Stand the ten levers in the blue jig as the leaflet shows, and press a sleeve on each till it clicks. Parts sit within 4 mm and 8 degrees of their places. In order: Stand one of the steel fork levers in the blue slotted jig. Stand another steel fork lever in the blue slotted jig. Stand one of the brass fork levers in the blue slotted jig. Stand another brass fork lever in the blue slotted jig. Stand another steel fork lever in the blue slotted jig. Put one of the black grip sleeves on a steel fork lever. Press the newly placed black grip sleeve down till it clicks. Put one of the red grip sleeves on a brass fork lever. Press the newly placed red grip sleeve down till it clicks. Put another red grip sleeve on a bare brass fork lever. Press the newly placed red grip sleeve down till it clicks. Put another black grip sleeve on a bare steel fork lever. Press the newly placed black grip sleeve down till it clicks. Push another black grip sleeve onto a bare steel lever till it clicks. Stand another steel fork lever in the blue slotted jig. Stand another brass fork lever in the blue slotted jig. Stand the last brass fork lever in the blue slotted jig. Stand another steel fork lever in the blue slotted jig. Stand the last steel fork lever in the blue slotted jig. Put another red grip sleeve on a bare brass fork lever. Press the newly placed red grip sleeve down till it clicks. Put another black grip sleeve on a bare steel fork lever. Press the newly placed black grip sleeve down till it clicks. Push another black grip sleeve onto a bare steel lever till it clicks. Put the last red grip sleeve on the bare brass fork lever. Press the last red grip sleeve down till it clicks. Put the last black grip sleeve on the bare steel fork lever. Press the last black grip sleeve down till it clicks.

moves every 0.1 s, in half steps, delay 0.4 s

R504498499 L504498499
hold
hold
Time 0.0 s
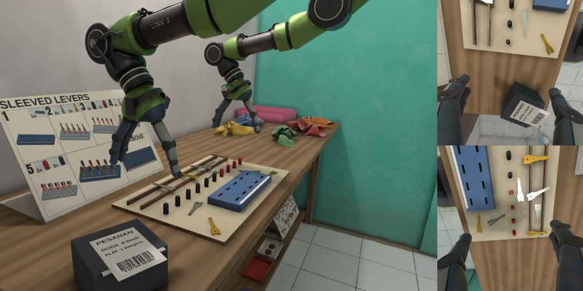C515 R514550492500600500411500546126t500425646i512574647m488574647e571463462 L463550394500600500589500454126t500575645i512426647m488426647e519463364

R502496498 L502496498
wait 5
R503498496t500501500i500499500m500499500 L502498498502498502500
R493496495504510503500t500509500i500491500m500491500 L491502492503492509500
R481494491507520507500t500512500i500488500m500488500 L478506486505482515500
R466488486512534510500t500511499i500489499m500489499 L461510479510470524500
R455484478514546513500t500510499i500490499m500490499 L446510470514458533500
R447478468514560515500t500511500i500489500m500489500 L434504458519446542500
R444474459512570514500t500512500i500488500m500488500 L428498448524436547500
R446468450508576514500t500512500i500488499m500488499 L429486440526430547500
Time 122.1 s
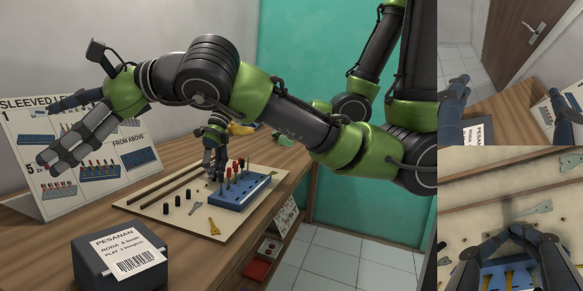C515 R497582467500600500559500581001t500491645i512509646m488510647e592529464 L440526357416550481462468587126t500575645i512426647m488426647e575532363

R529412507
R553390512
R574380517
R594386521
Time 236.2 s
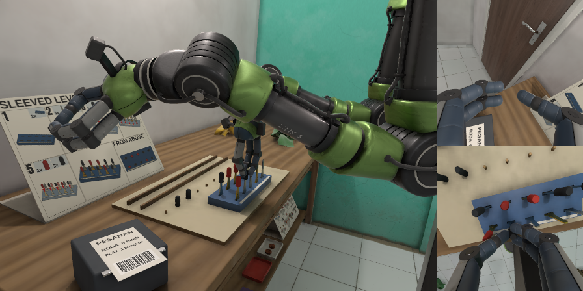C515 R518567436500600500559500581001t500491645i512509646m488510647e611533458 L440525357416551481461468587020t500519630i512482631m488482630e574532363

R505484507500490500500t500493500i500508500
R510480514500484500500i500504500m500504499
R514482523500480500500
R517490528500480500500
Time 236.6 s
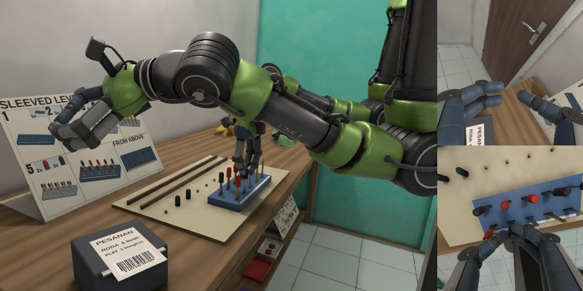C515 R518566436500600500559500581007t500488645i512511646m488513647e611533458 L440525357416551481461468587020t500519630i512482631m488482630e574532363

R514500523
R510506514
R505514507
R504520503
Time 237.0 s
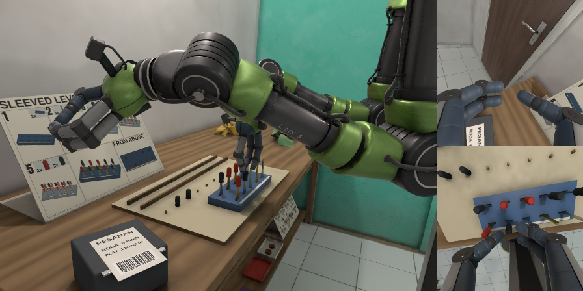C515 R519564438500600500553500585020t500481646i512518646m488518646e610533459 L440525357416551481461468587020t500519630i512482631m488482630e574532363

R504526501
R506530501
R506530503t500497501
Rt500496502
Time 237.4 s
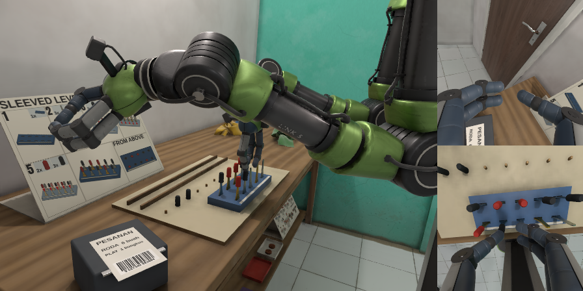C515 R520564441500600500547500588020t500481645i512518646m488519646e611533459 L440525357416551481461468587020t500519630i512482631m488482630e574532363

Rt500495503
Rt500495504
Rt500494504
Rt500494505
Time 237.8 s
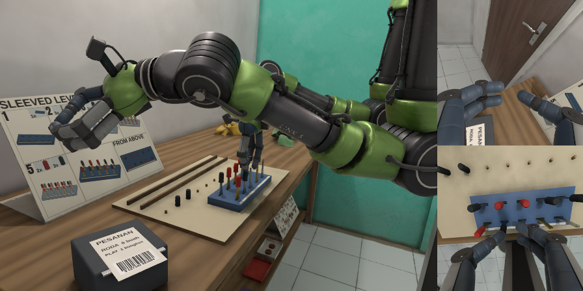C515 R520565440498600499547502588017t500484643i512518646m488519646e612533459 L440525357416551481461468586020t500519630i512482631m488482630e574532363

R507514505t500493505
R505494505
R501480504t500493504
R494468499
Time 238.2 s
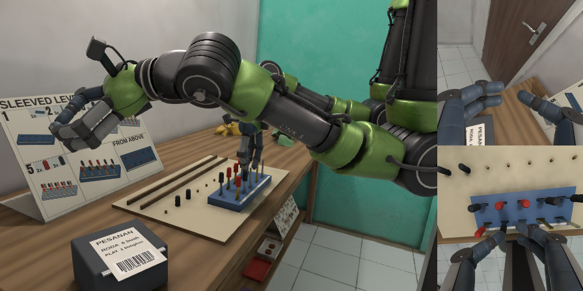C515 R520565440498600498547502588018t500483643i512518646m488519646e612533459 L440525357416551481461468586020t500519630i512482631m488482630e574532363

R485462493
R474468489t500503498
R445484480500504500500t500504497
R406502467500508500500
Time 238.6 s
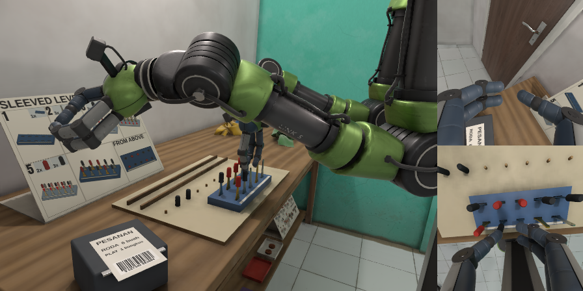C515 R520563441500600499547501588024t500477648i512518646m488519646e611533459 L440526357416551481461468587020t500519630i512482631m488482630e574532363

R372514454500512500500
R355522447500514500500m500499500
R350528442500514502500t500501500
R352534443500514502500
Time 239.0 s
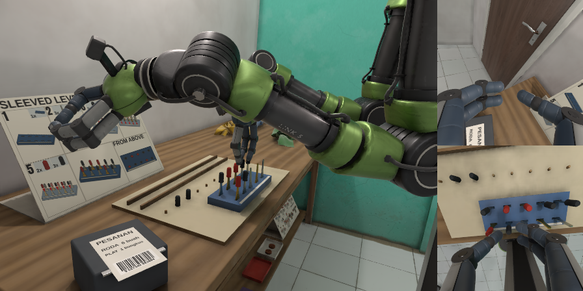C515 R514559439500600500548500587021t500480646i512518646m488519646e605532459 L440525357416551481461468587020t500519630i512482631m488482630e574532363

R375536451500512502500
R413534466
R451530479499506504500
R477526490
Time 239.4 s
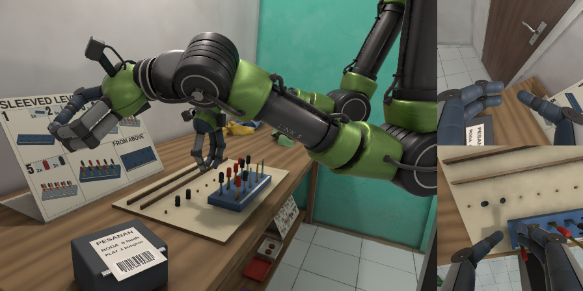C515 R490563430501600500555499584020t500481646i512518646m488518646e585527456 L440525357416551481461468587020t500519630i512482631m488482630e574532363

R492526497
R498524500
R500520500
hold
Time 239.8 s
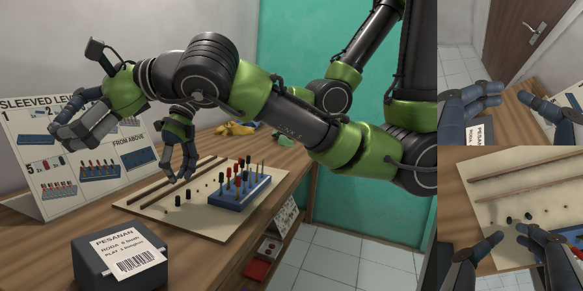C515 R475569425501600500559499581019t500481646i512518646m488518646e571520452 L440526357416551481461468587020t500519630i512482631m488482630e574532363

hold
hold
hold
R504512503
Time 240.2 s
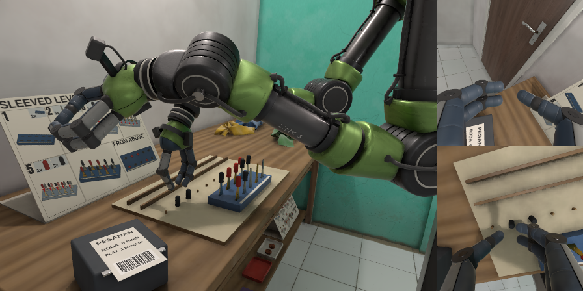C515 R474573424500600500559500581019t500481646i512518646m488518646e570520452 L440525357416551481461468587020t500519630i512482631m488482630e574532363

R504526503
R504536503
R504538503
R502532502
R502524502
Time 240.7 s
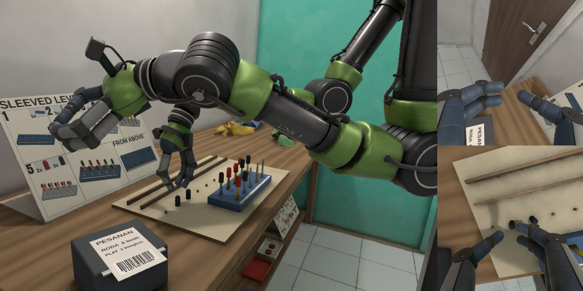C515 R474573424500600500559500581019t500481646i512518646m488518646e570520452 L440525357416551481461468587020t500519630i512482631m488482630e574532363

R502514500
R502508500
hold
hold
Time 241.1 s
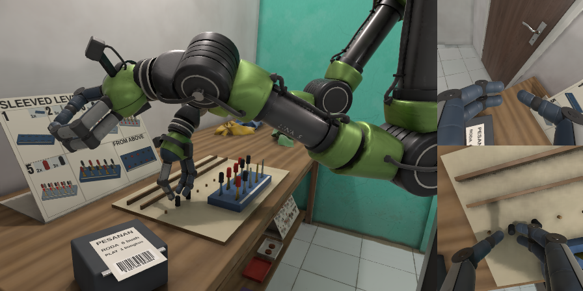C515 R475580424500600500559500581019t500481646i512518646m488518646e571520452 L440525357416551481461468587020t500519630i512482631m488482630e574532363

hold
Rt500505500i500497501m500497501
Ri500496501m500496501
Rt500506500i500495500m500495500
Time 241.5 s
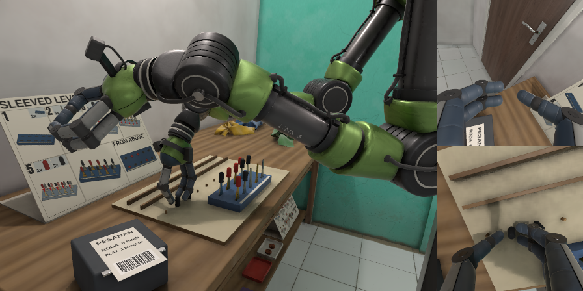C515 R474582425500600500559500581019t500481646i512518646m488518646e570520452 L440525357416551481461468587020t500519630i512482631m488482630e574532363

Rt500506500i500494500m500494500
R504500501t500506500i500494500m500494500
Rt500506500i500494500m500494500
Rt500500499i500494499m500499499
Rt500503498i500498498m500497498
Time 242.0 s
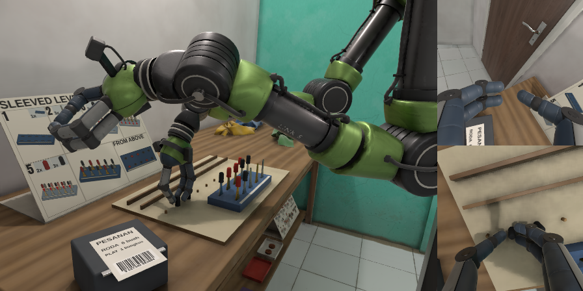C515 R474582425500600500559500581011t500486646i512514647m488514647e570520452 L440525357416551481461468587020t500519630i512482631m488482630e574532363

Rt500507497i500497498m500495498
R502498500m500494498
R502496500
R502492500i500497499
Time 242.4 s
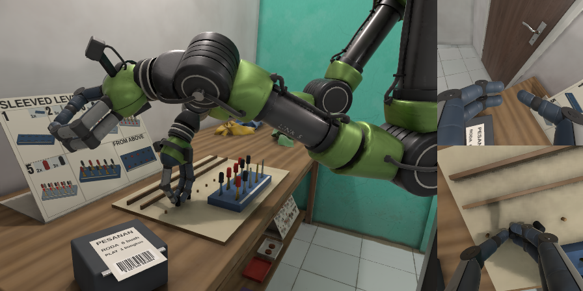C515 R475582424500600500559500581003t500490646i512509647m488510647e570520452 L440525357416551481461468587020t500519630i512482631m488482630e574532363

R502486500
R504476503
R508464503
R520444512
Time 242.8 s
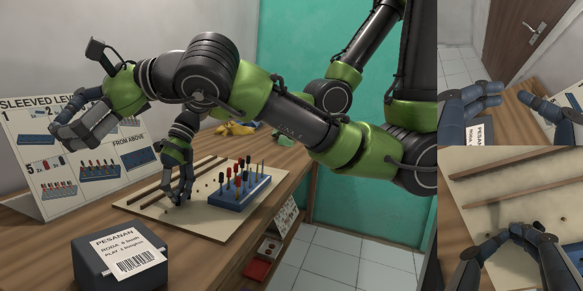C515 R475582424500600500559500581001t500492645i512508646m488511647e570520452 L440525357416551481461468587020t500519630i512482631m488482630e574532363

R537426523
R564412538
R588406551
R611410559500500498500
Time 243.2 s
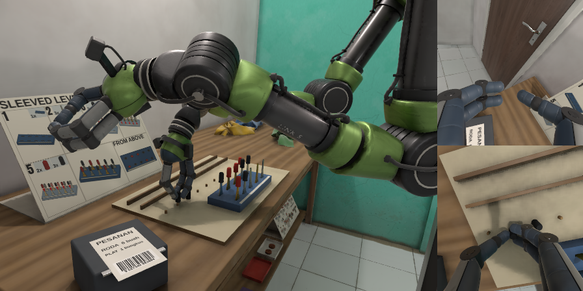C515 R475579425500600500559500581001t500492645i512508646m488511647e571521452 L440525357416551481461468587020t500519630i512482631m488482630e574532363

R627418562
R637430563
R644442561
R644458559
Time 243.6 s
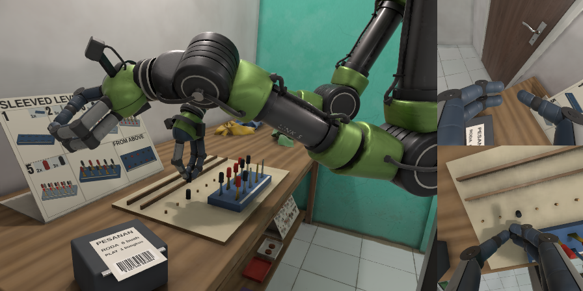C515 R483565430499600500559501581001t500492645i512508646m488511647e579525454 L440525357416551481461468587020t500519630i512482631m488482630e574532363

R638476556
R604492541
R567504524
R534512512
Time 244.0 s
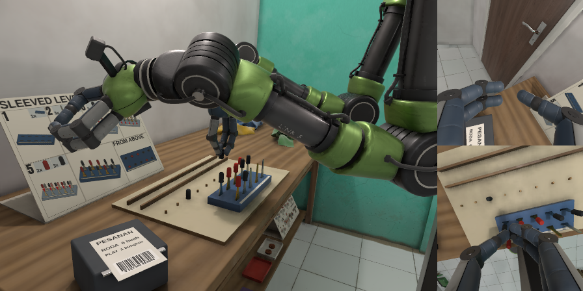C515 R504553440499600500559501580001t500492645i512508646m488511647e595530458 L440525357416551481461468587020t500519630i512482631m488482630e574532363

R515514505
R506512501
R504508501
Ri500498499m500493497
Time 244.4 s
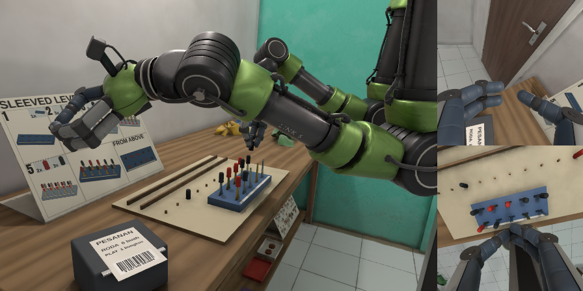C515 R522550447499600500559501580001t500492645i512508646m488511647e611533459 L440525357416551481461468587020t500519630i512482631m488482630e574532363

R504502501
hold
hold
hold
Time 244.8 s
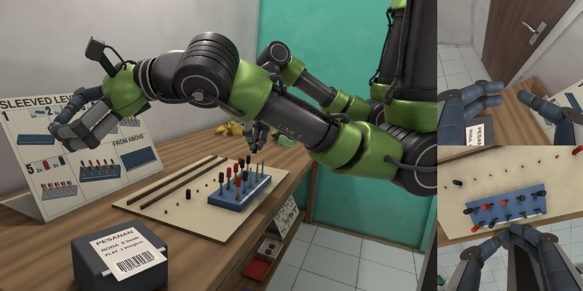C515 R524553448500600500559500581001t500492645i512508646m488511647e613533459 L440525357416551481461468587020t500519630i512482631m488482630e574532363

R497512495
R491526492
R489538492
R491540492
R495536495
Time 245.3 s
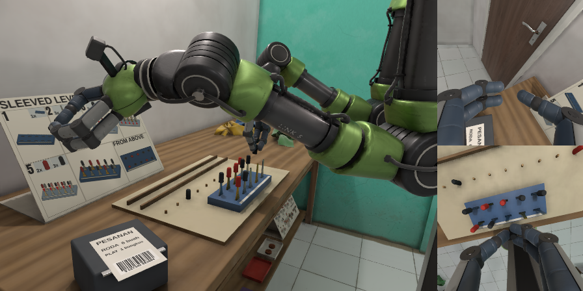C515 R524553448500600500559500581001t500492645i512508646m488510647e613533459 L440525357416551481461468587020t500519630i512482631m488482630e574532363

R498528498
R500522500
R502518500
R502518498
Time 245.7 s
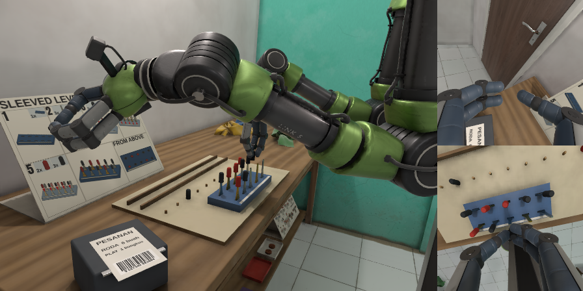C515 R522558447501600500559500581001t500492645i512508646m488510647e613533459 L440525357416551481461468587020t500519630i512482631m488482630e574532363

R504520499
R507522497
R507520497
R504514499
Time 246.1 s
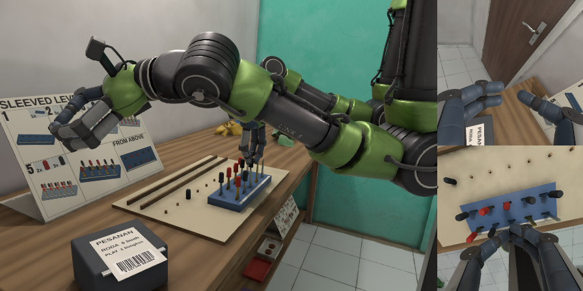C515 R522563446500600500559500581001t500492645i512508646m488510647e614533459 L440525357416551481461468587020t500519630i512482631m488482630e574532363

R504508499
hold
hold
hold
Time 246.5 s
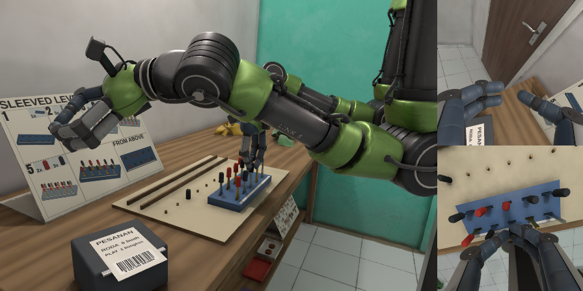C515 R522566446500600500559500581001t500492645i512508646m488510647e616533459 L440525357416551481461468587020t500519630i512482631m488482630e574532363

R502498500t500504498i500499500m500495498
R502496500t500501499m500498499
R502494500t500499500i500501500m500501500
R502494500t500498500i500502500m500502500
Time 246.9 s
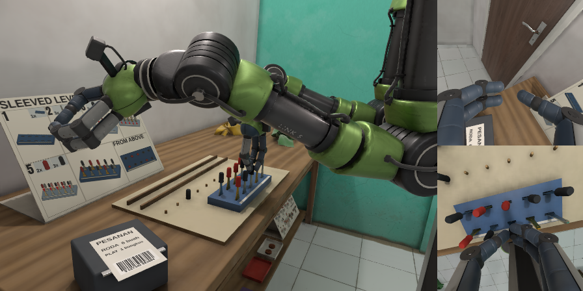C515 R523567446500600500559500581001t500492645i512508646m488510647e617533459 L440525357416551481461468587020t500519630i512482631m488482630e574532363

R502492500500498500500t500497500i500504500m500503500
R502490500500494500500t500496500i500505500m500504500
R505484507500488500500t500492500i500509500m500508500
R510480514500484502500i500510500m500508499
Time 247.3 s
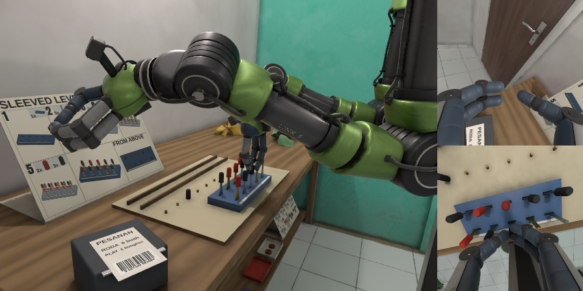C515 R523567446500600500559500581003t500490645i512509646m488512647e617533459 L440525357416551481461468587020t500519630i512482631m488482630e574532363

R514482523500480500500i500509500m500506499
R517488528500482500500i500502500m500501500
R516498523500486500500t500499500i500498500m500498500
R512508514m500497500
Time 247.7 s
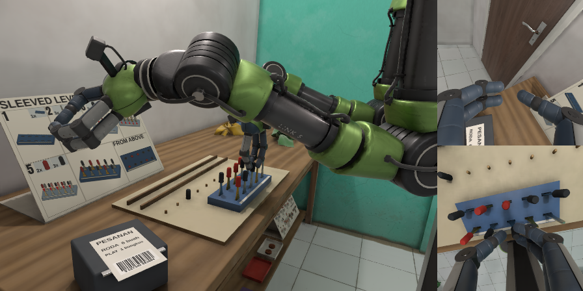C515 R523565446500600500556500583016t500484645i512516646m488518647e616533459 L440525357416551481461468587020t500519630i512482631m488482630e574532363

R507514507
R504520503
R504526501
R504530501
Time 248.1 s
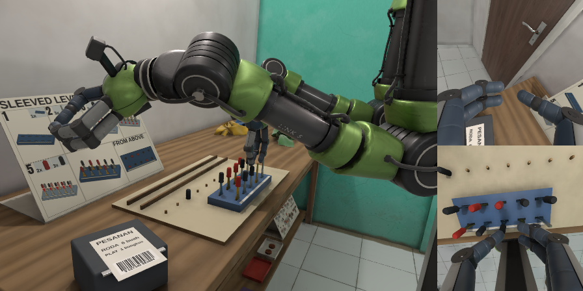C515 R525564450500600500548500588021t500481645i512519646m488520646e616533459 L440525357416551481461468587020t500519630i512482631m488482630e574532363

Rt500497502
R506526503t500495503
hold
R507526505t500494504
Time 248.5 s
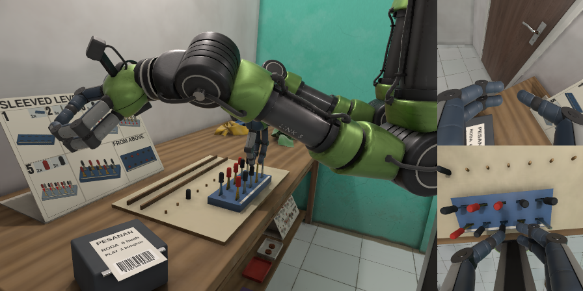C515 R525565450499600499547501588018t500484644i512518646m488518646e616533459 L440525357416551481461468586020t500519630i512482631m488482630e574532363

Rt500493504
Rt500493505
R507516505t500492505
R505496505t500492505
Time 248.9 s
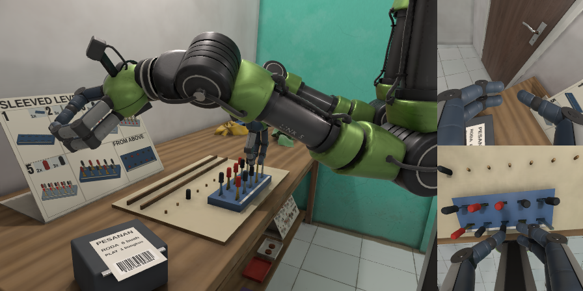C515 R525565450498600498547502588017t500484643i512518646m488518646e617533459 L440525357416551481461468586020t500519630i512482631m488482630e574532363

R504476509t500491504
R501458514
R496442536502504498500t500498500
R490436565t500504498
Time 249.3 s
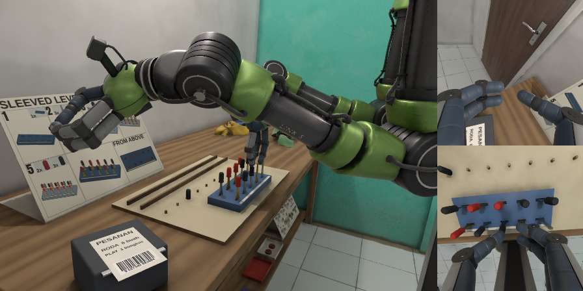C515 R525564451498600498547502588019t500482645i512518646m488518646e617533459 L440525357416551481461468587020t500519630i512482631m488482630e574532363

R484448601502506500500t500505497
R480468631500508500500t500504498
R481492651500510498500
R485510662500512498500t500501500
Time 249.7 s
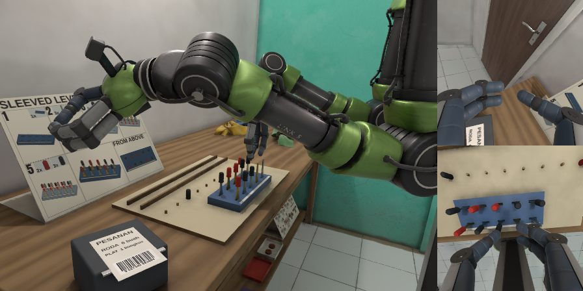C515 R525558454500600500548500588026t500476648i512518646m488518646e614533459 L440525357416551481461468587020t500519630i512482631m488482630e574532363

R489530661502512500500
R494550655502512500500
R497564638502510500500
R500572612502508500500
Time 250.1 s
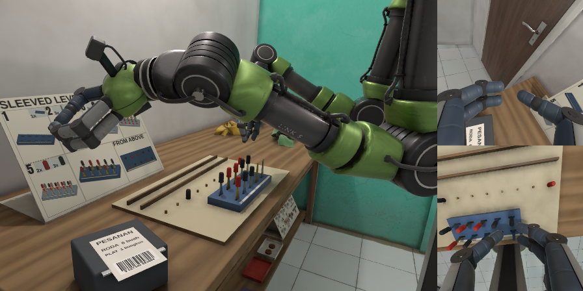C515 R521553476500600499552501586021t500480646i512518646m488518646e606532463 L440525357416551481461468587020t500519630i512482631m488482630e574532363

R502568580502506500500
R502558547
R502544523
R501532508
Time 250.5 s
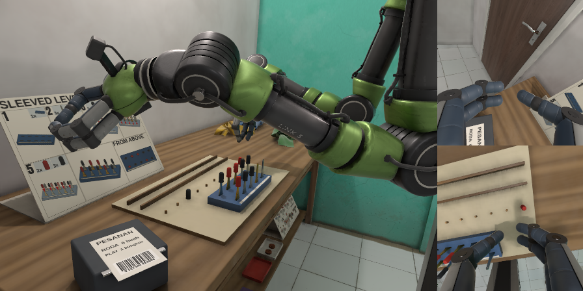C515 R520561500500600499557501582020t500481646i512518646m488518646e600531470 L440525357416551481461468587020t500519630i512482631m488482630e574532363

R502522502
hold
hold
hold
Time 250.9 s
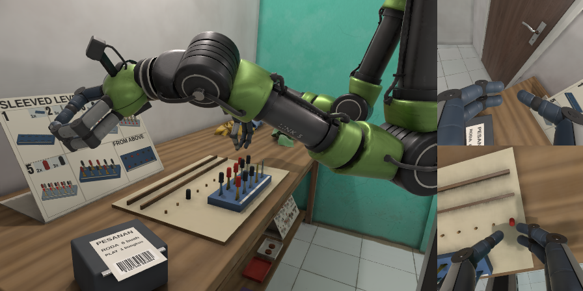C515 R520571509500600499559500581020t500481646i512518646m488518646e599530473 L440525357416551481461468587020t500519630i512482631m488482630e574532363

hold
R502514498
R502528498
R502538498
R502538500
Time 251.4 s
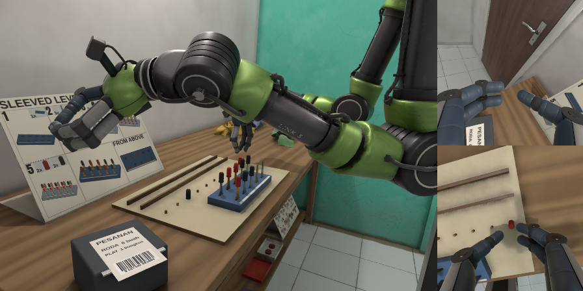C515 R520573509500600500559500581020t500481646i512518646m488518646e599530472 L440525357416551481461468587020t500519630i512482631m488482630e574532363

R502532500
R502526500
R502516500
R502510498
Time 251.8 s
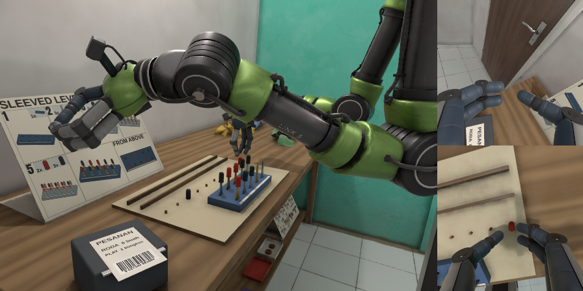C515 R520576509500600500559500581020t500481646i512518646m488518646e599530472 L440525357416551481461468587020t500519630i512482631m488482630e574532363

hold
hold
hold
Rt500505500i500497500m500497500
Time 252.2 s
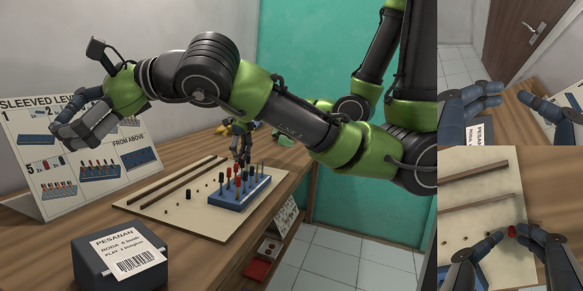C515 R520581509500600500559500581020t500481646i512518646m488518646e600530472 L440525357416551481461468587020t500519630i512482631m488482630e574532363

Ri500496500m500496500
Rt500505500i500496500m500496500
Rt500505500i500496500m500496500
Rt500505500i500496500m500496500
Rt500505500i500496500m500496500
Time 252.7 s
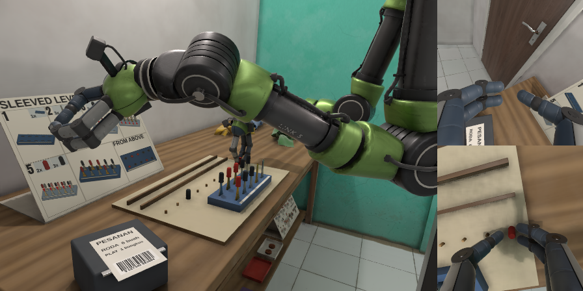C515 R520582509500600500559500581019t500482646i512518646m488518646e600530472 L440525357416551481461468587020t500519630i512482631m488482630e574532363

Rt500505500i500496500m500496500
Rt500501500i500501500m500496500
Rt500503498i500499499m500499499
Rt500506497i500496498m500497498
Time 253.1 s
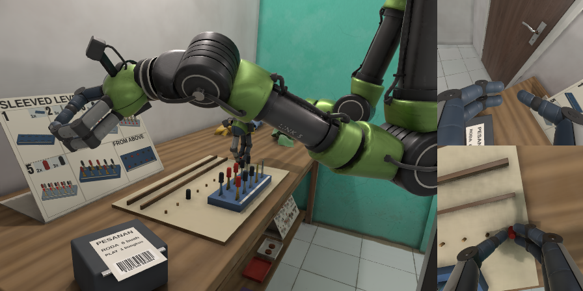C515 R520582509500600500559500581007t500489646i512513646m488513646e600530472 L440525357416551481461468587020t500519630i512482631m488482630e574532363

Rt500505498i500496499m500498499
R502494500
R502486500t500503499m500497499
R500476498i500498499
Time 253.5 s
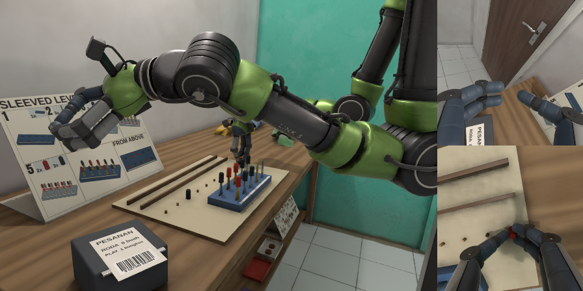C515 R520582509500600500559500581004t500490646i512512647m488511647e600530472 L440525357416551481461468587020t500519630i512482631m488482630e574532363

R501466494
R504448478
R505430460
R509414428
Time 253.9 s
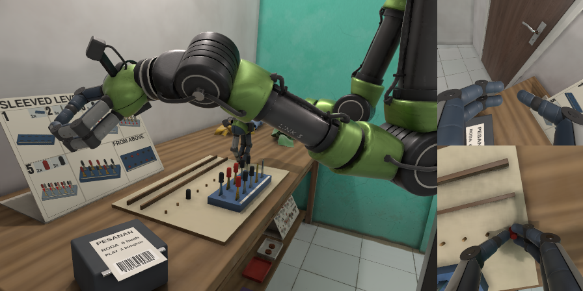C515 R520581509500600500559500581002t500492645i512511646m488512647e600530472 L440525357416551481461468587020t500519630i512482631m488482630e574532363

R512404402
R515404381i500497499m500496498
R520412367t500504498m500495498
R526424358
